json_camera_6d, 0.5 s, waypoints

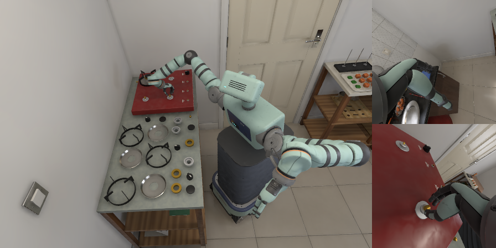R -126 -228 1616, 10 67 73, 83 -47 32, 19, tips 13 23 104, 20 55 105, 6 55 105. L 260 263 724, 10 68 73, 70 -57 43, 81, tips 13 10 103, 18 -89 104, 3 -90 105. Base. Camera 1118, -9 -67 -73
{"right": {"position": [-0.126, -0.228, 1.616], "rotation": [-0.555, -0.574, 0.602, 0.826, -0.467, 0.316], "gripper": 0.019, "thumb": [0.013, 0.023, 0.104], "index": [0.020, 0.055, 0.105], "middle": [0.006, 0.055, 0.105]}, "left": {"position": [0.260, 0.263, 0.724], "rotation": [-0.705, -0.472, 0.530, 0.703, -0.565, 0.432], "gripper": 0.081, "thumb": [0.013, 0.010, 0.103], "index": [0.018, -0.089, 0.104], "middle": [0.003, -0.090, 0.105]}, "base": [0.000, 0.000, 0.000]}

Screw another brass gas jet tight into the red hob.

{"right": {"position": [-0.125, -0.226, 1.615], "rotation": [-0.982, -0.055, 0.180, 0.161, -0.738, 0.655], "gripper": 0.021, "thumb": [0.013, 0.022, 0.105], "index": [0.020, 0.056, 0.105], "middle": [0.005, 0.056, 0.105]}, "left": {"position": [0.261, 0.263, 0.724], "rotation": [-0.705, -0.473, 0.528, 0.703, -0.565, 0.432], "gripper": 0.081, "thumb": [0.013, 0.010, 0.103], "index": [0.018, -0.089, 0.104], "middle": [0.003, -0.090, 0.105]}, "base": [0.000, 0.000, 0.000]}
